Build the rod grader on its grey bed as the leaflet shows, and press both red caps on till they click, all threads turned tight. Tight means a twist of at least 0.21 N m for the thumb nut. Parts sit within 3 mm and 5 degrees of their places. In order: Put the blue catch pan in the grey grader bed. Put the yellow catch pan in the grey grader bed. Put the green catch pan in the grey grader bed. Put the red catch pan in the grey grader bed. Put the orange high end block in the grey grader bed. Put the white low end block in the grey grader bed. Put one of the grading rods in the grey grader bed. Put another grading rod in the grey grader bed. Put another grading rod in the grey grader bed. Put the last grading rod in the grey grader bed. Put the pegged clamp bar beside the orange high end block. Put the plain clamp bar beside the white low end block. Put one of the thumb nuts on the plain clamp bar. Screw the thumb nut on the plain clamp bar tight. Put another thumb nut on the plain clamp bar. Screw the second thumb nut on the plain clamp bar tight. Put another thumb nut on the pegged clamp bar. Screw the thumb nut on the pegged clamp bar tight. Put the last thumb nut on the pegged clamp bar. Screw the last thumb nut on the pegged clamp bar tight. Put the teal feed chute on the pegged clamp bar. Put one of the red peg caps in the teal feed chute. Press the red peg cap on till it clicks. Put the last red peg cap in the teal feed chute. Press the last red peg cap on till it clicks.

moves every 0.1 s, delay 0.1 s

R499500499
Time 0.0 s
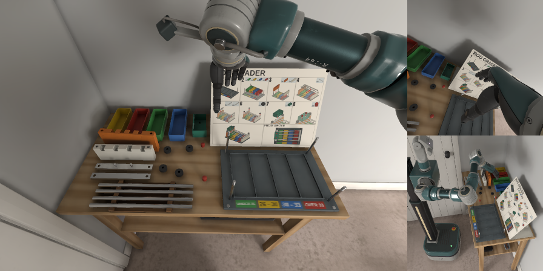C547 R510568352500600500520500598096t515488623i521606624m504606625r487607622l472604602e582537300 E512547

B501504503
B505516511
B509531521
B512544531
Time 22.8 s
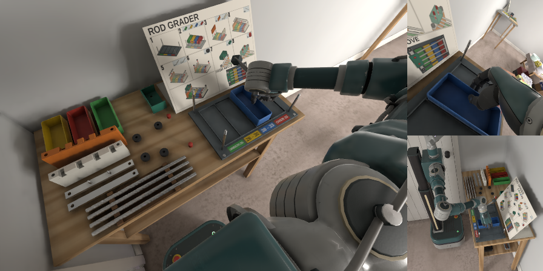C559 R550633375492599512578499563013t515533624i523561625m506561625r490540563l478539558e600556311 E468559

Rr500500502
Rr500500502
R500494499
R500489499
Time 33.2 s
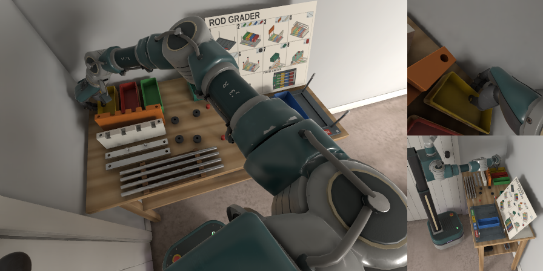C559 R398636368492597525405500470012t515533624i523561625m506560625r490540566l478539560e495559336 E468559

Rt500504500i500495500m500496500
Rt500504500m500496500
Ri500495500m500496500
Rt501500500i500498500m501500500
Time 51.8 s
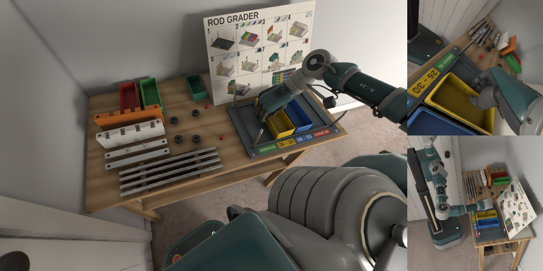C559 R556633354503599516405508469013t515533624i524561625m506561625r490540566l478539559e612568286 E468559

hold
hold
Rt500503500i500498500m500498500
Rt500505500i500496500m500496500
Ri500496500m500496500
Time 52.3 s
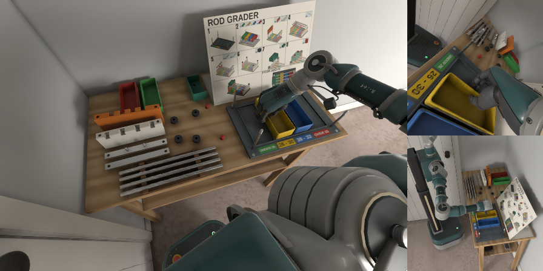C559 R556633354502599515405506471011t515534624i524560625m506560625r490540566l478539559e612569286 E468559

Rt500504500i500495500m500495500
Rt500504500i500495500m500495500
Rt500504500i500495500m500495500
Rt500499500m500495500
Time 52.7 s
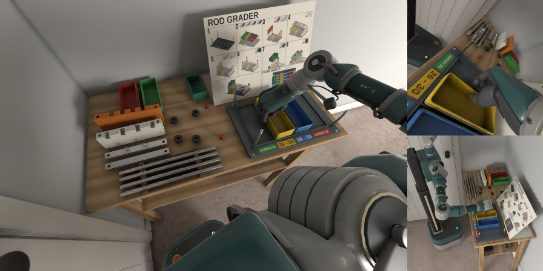C559 R556633354502599515405506471002t515538625i524555625m506555625r490540566l478539559e612569286 E468559

Rt501506498i499497499m500498499
Rt501514495i498495498m499496497r500500497l501501498
Rt502520492i498494497m499495496
Rt502518493r500500497l501501497
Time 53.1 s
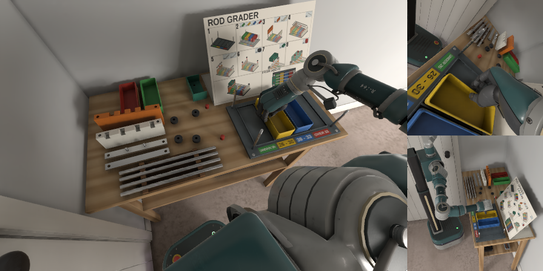C559 R556633354502599515405506470000t515540624i524554626m506554625r490540564l479540558e612569286 E468559

Rt501513495m500494497
Rt500504499i499497499m500498499r500500501l500500501
Rt500499500i500500501m500501500
Rt500498500i500501500
Rt500498500i500502500m500502500
Rt500497500i500503500m500502500
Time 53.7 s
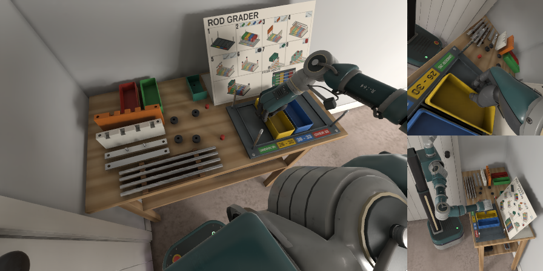C559 R556633354502599515405506470002t515538624i524555626m506555625r490540564l479540558e612569286 E468559

Rt500495500i500506500m500505500
Rr500500501l500499501
hold
Rm500502500r500500501
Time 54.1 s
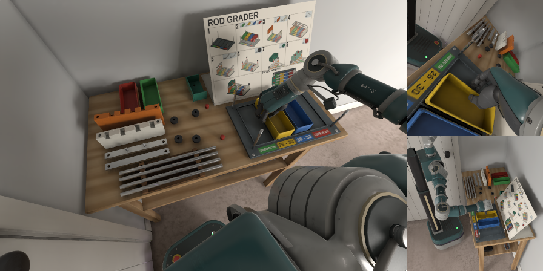C559 R556633354502599515405506470012t515533624i524560626m506560625r490540565l479539559e612569286 E468559

Rr500500501
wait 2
R500494499
R500487499
R499476499e500503498
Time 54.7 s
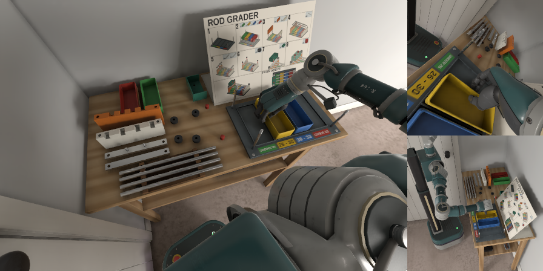C559 R556633354502599515405506471013t515533624i524561626m506561625r490540566l479539559e612569286 E468559

R499465500e500504498
R499457500e500501500
R498452501e499499504
R497450502
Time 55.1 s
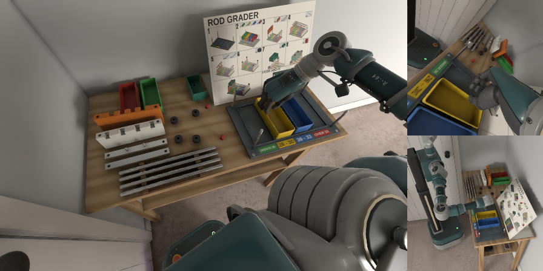C559 R556616354501599515405506471013t515533624i524561626m506561625r490540566l479539559e612569285 E468559

R497451502
R500454494
R504459486e500502499
R507475477e502511488
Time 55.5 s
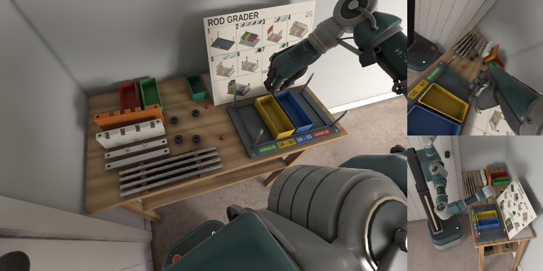C559 R556598354501599515405506471013t515533624i524561626m506561625r490540566l479539559e612568287 E468559

R508492474
R506503480
R503508490
R500506497
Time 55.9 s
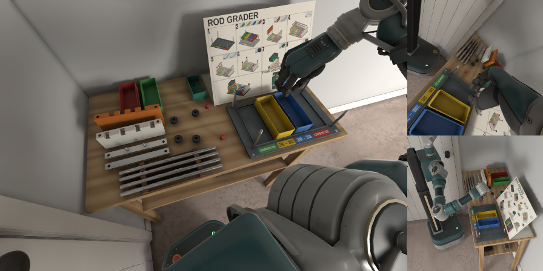C559 R559592345501599515405506471013t515533624i524561626m506561625r490540566l479539559e613572280 E468559

R499502499
R499500499
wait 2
R497500499500498500500
R491500500501493499500
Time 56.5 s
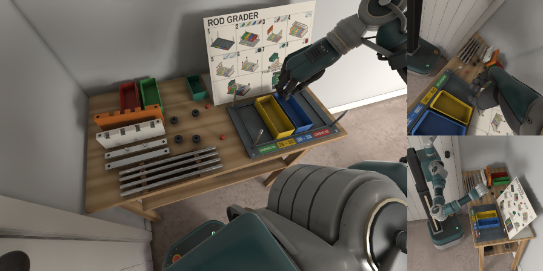C559 R559594344501599515405506471013t515533624i524561626m506561625r490540566l479539559e613572280 E468559

R484499500502487497500
R476499499501481496500
R470501498501475496500
R465502496501469495500
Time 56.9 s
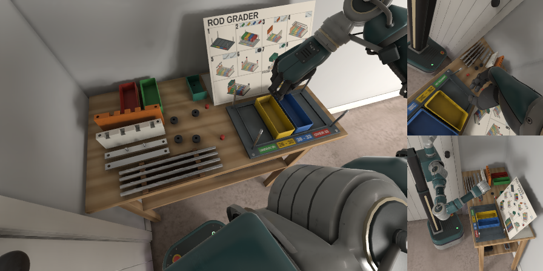C559 R551594344502599517414510450013t515533624i524561626m506561625r490540566l479539559e611566290 E468559

R462503492500465495500
R461504488499463495500
R463506485498462496500
R465507482496462497500
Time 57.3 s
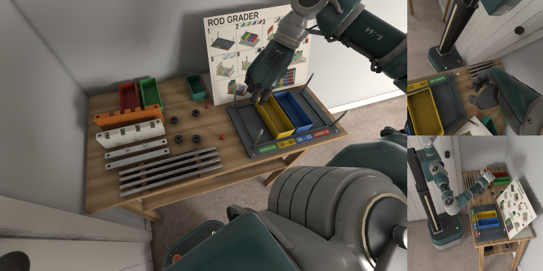C559 R535595341500599517453515413013t515533624i524561626m506561625r490540566l479539559e603555308 E468559

R469508480494464497500e470479536
R474508480493467497500e471480532
R479506480494471497500e471480527
R484506481494476498500
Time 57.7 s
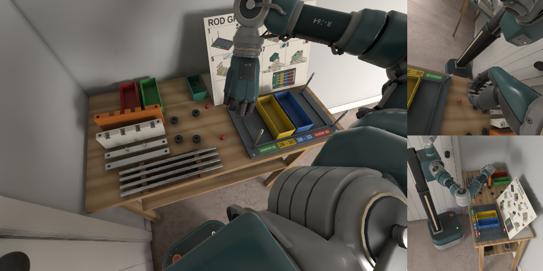C559 R523599333498600508504508400013t515533624i524561626m506561625r490540566l479539559e590546322 E468559

R488504485494481498500
R493504490496487499500
R496502494498494500500
R499500496499498500500
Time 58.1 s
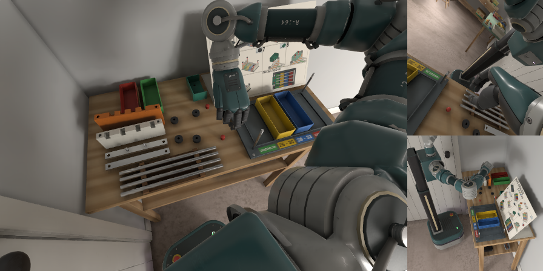C559 R518601327500600501529501404013t515533624i524561626m506561625r490540566l479539559e584543328 E468559

hold
hold
R499498499500498500500
R499497500500496499500
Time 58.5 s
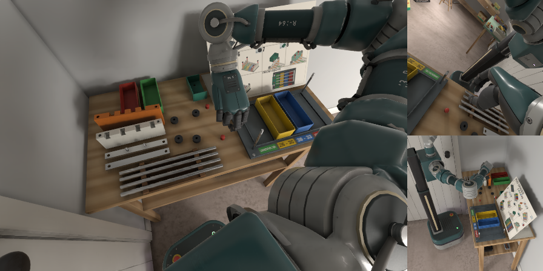C559 R518601327500600500530500405013t515533624i524561626m506561625r490540566l479539559e583543328 E468559

R497497501501492499500
R495497502501487499500e488491507
R491498505501484499500
R486500510501483498500
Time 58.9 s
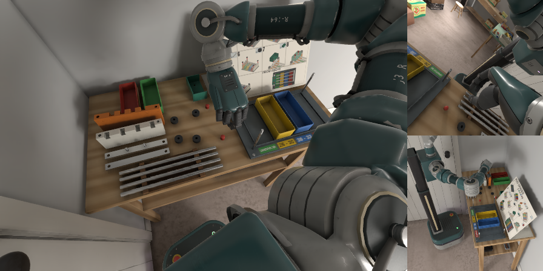C559 R517600328501600501544500410013t515533624i524561626m506561625r490540566l479539559e579541330 E468559

R482504514501482498500
R478507517501482498500
R475509519502482499500
R473509522502482499500
